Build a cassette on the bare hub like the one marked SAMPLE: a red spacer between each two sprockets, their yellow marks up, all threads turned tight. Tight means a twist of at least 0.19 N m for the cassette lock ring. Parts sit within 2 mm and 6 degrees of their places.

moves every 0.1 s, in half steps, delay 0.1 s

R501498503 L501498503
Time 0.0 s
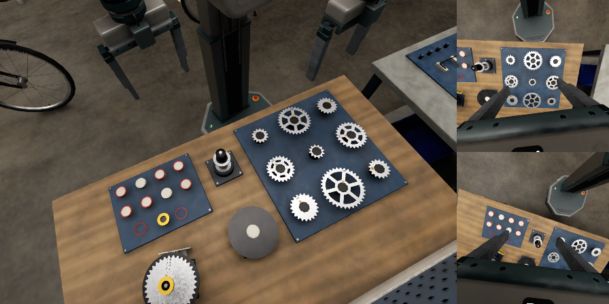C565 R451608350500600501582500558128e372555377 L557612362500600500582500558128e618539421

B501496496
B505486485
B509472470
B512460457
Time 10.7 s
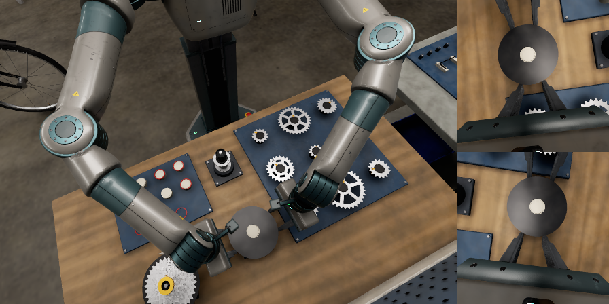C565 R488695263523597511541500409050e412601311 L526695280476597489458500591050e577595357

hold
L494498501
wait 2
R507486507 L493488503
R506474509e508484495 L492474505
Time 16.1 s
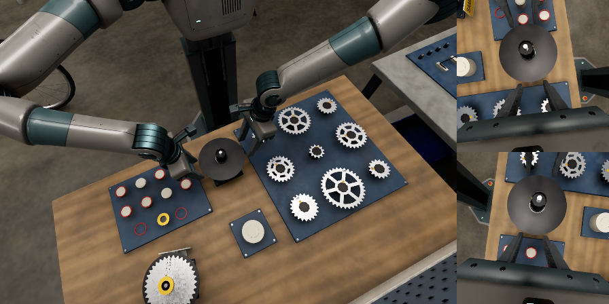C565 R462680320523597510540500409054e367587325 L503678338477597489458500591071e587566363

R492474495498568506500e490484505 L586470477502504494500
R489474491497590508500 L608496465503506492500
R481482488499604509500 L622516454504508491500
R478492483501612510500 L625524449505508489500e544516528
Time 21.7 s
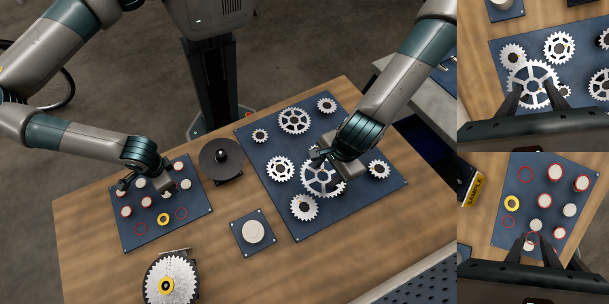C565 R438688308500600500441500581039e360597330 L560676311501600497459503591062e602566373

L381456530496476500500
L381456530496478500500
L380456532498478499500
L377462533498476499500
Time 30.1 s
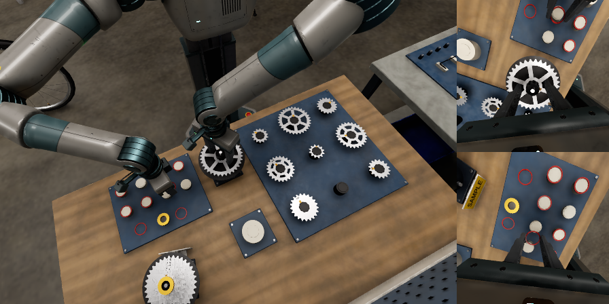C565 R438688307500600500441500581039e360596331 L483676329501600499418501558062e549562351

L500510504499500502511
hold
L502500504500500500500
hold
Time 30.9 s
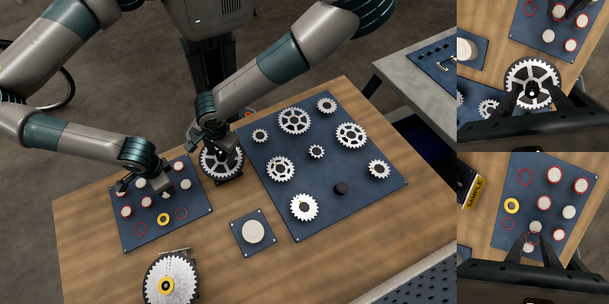C565 R438688307500600500442500581039e360596330 L482677329501600499418501558073e549561352

R517476511498500499500 L506422506500500500540
R530462517 L531420522500502500517
R536452521 L560434541
R544444524498500499500 L588460559
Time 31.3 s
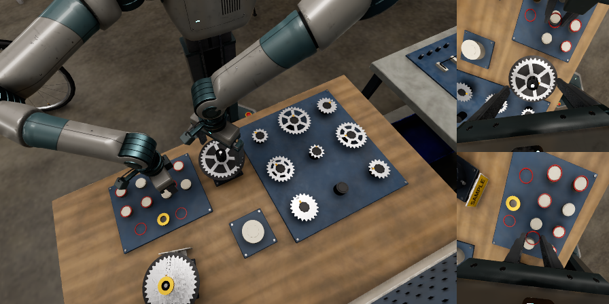C565 R441684309501600499442501581039e361595329 L485665330501600499419501558128e555551355

R546442525 L605484570
R546442525 L613500575502502501500e598476539
R546442525e532474476 L612506577
R548444526498502499500 L612514577
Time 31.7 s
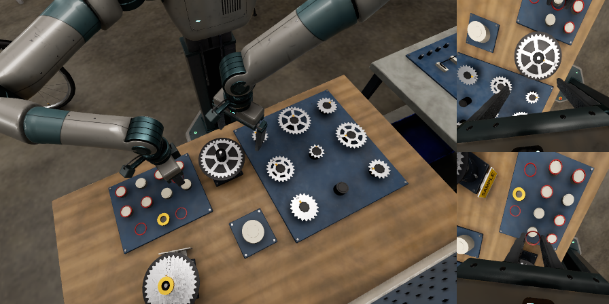C565 R449674313501600498442502581039e366591325 L503662342500600499419500559128e573545362

R551448528 L611522576501502498500
R556456531 L607536573
R560464532 L602550570501502498500e610558540
R564474534498500499500 L599562568502502501500e626600548
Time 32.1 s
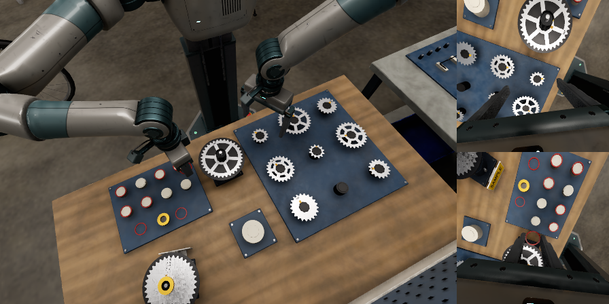C565 R457666316501600497442503582039e372588322 L520665353500600499420501560128e586546369

R567482533 L598568565502502501500e630622560
R568490534 L597572564e631630577
R569496537499500497500 L592570564501502498500e614622585
R566500538499502497500 L579560555e594612586
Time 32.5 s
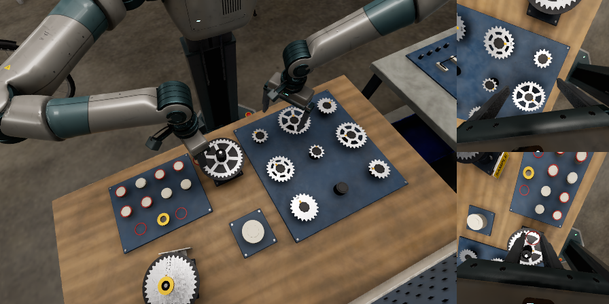C565 R468663322502600497442504582039e383587316 L538677365499600500421499561128e609565379

R564504537 L562546544499502497500e570580573
R551508528499500497500 L539528528
R538516519499500497500 L521516516
R519518512 L507508507
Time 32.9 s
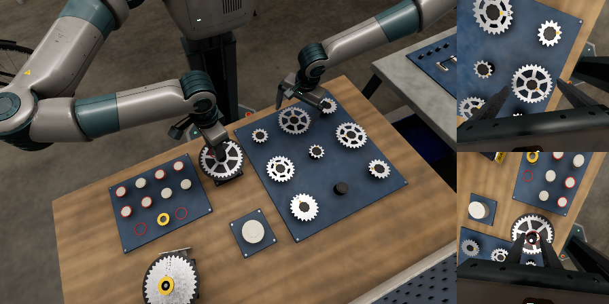C565 R481664328503600496443505582039e397589312 L551687373500600500421500562128e624581393

R507512504 L501502503500500500500
hold
hold
hold
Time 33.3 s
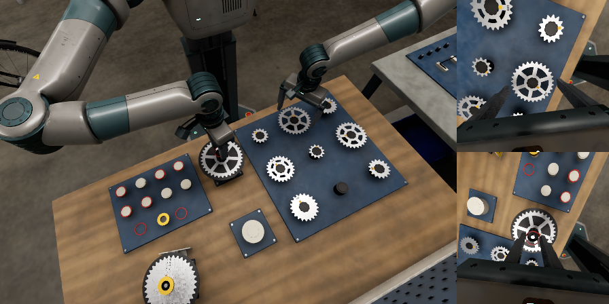C565 R483666329504600496443505582039e398590312 L552688374500600500421500562128e624582394

hold
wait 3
R496500502 L497498501
hold
hold
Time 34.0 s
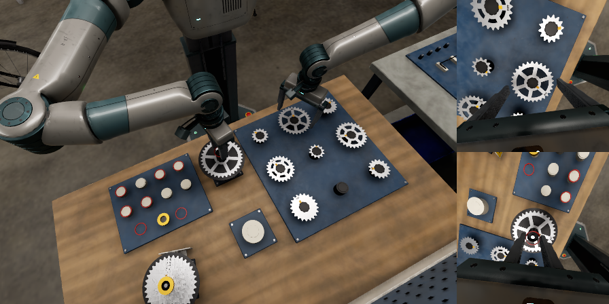C565 R482666329504600496443505582039e398590312 L551688374500600500421500562128e624582394

hold
R499506502 L497512501
R498512503 L497522501
R498514503 L499528502
R499510502 L500522500
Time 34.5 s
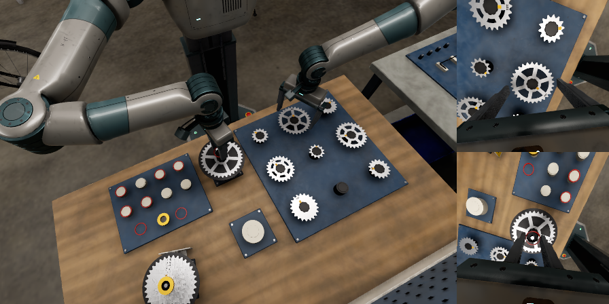C565 R482667329504600496443505582039e398591312 L551689373500600500421500562128e624583393

R500506500 L499516502
R501504498501500503500 L499510502
R500502500504500505500
R499504502508500505500
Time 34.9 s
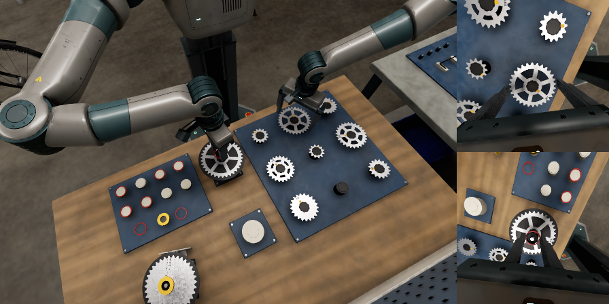C565 R482669329503600497443504582039e398592312 L551693373500600500421500562128e623586393

hold
L499500502
hold
hold
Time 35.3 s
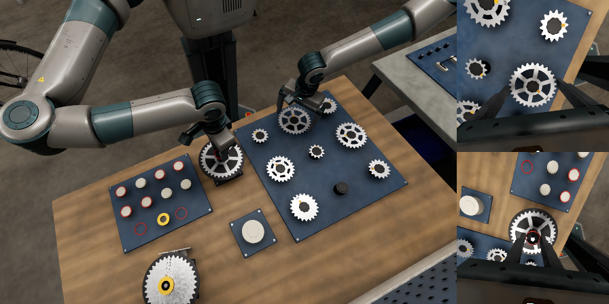C565 R482669329501600500443500582039e399592312 L551694373500600500421500562128e623586393

hold
R496506502
R496516502
R496526502
R496532502
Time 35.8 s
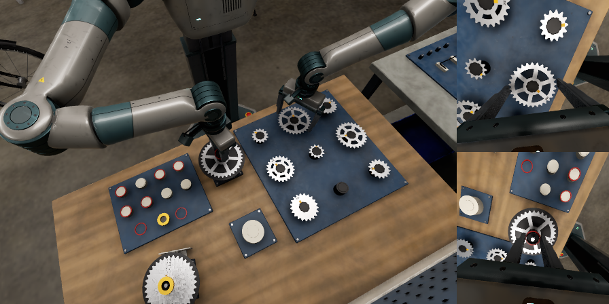C565 R483670329501600500443501582039e399593312 L551694373500600500421500562128e623586393

R496532502499502502500
R497526501
R497518501
R497512501
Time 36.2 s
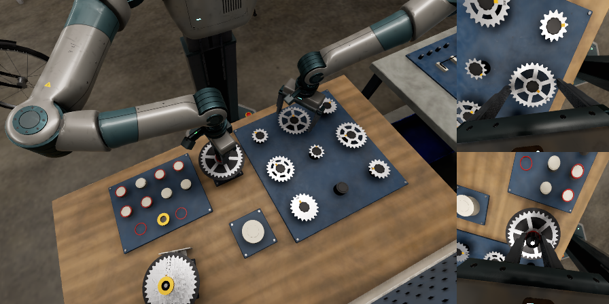C565 R483676329501600500444500583039e399597312 L551694373500600500421500562128e623586393

L499498502
hold
hold
R497500501500500500511 L499498502500500500460
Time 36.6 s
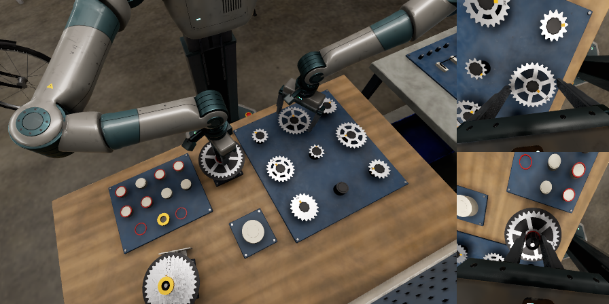C565 R483677329501600500444500583039e400598312 L551694373500600500421500562128e623586393

L499498502500500500460
L499498502500500500460
L499498502500500500490
R500490504 L499494502500500500490
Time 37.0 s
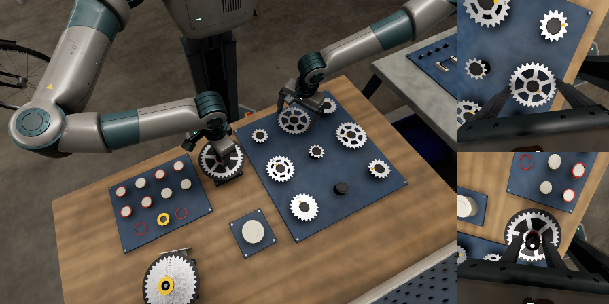C565 R482678329501600500444500583050e399598312 L551694373500600500421500562123e623586393

R500480504 L499488502500500500490
R499458502500500500503e502474497 L499476502
R499436502e503456495 L499464502
R489424491 L491454496498498499500
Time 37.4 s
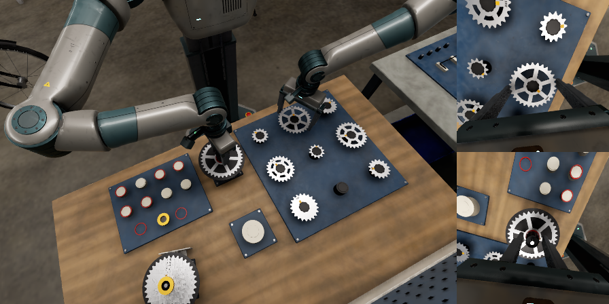C565 R482672329501600500444500583053e399593312 L551690373500600500421500562123e624584393

R471428472 L475444487498496499500e482458476
R449448446 L451442473499492497500
R432474425 L428440456499490497500
R422498414 L413444447499488497500
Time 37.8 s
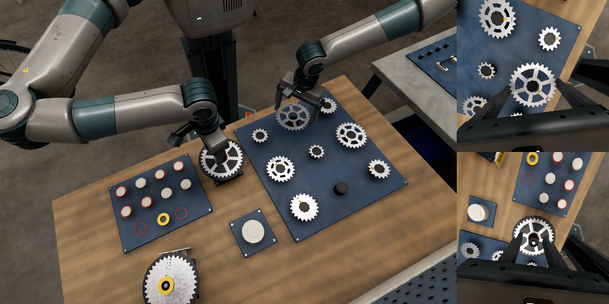C565 R475662321501600500444500583053e390586314 L545681369501600499419501558123e618577386

R418510409 L407444441498486496500e421464419
R422522414 L408444443498486496500e410464421
R426538419 L410444445497484498500e408462429
R433558426 L410446445497486498500
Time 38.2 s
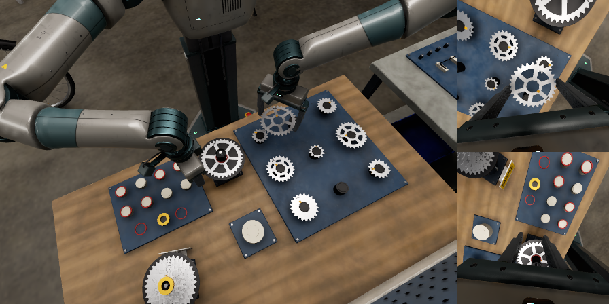C565 R461666305501600501444500583053e377588319 L528671358504600499414504551123e603571372

R442576434 L409450442497486498500
R450588442 L406460440497486498500
R452594448e492538509 L402474437498484496500
R458588454e496532507 L400486438498484496500
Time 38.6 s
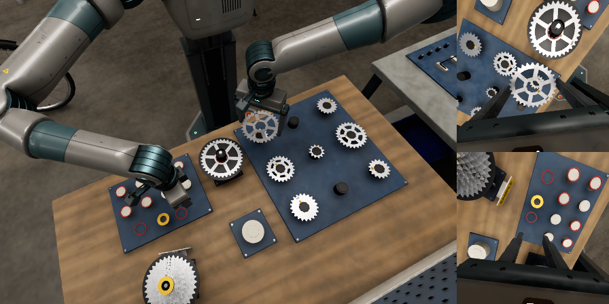C565 R451681293501600501444499583053e373594322 L511663347506600498410506542123e586567362

R467574462 L400494438498486496500
R477552473 L401498439497486498500
R487530487497498501500 L401498439497486498500e392510464
R496510495 L412504444497486498500
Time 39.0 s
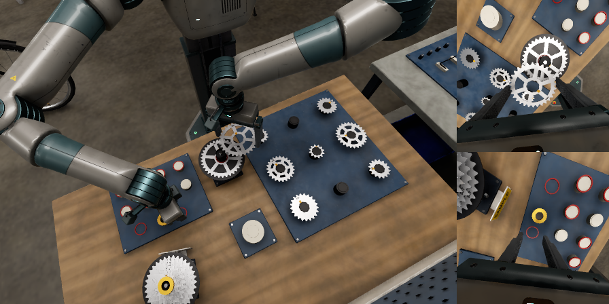C565 R446692287501600501443500582053e372598323 L493663335509600498406509534123e566568353

R500502500 L428510456497488498500
L453516473496492500500
L478516486496494500500
L493510496
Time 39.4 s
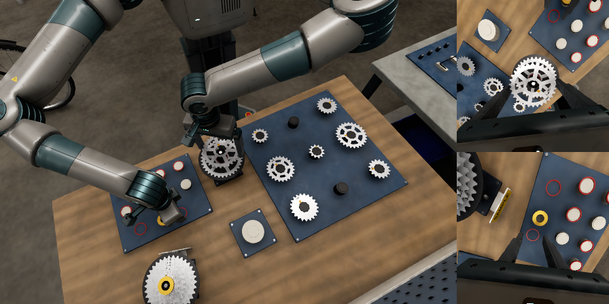C565 R446693287501600500443500582053e372599323 L482666329510599497405511528123e554571350

hold
hold
hold
hold
hold
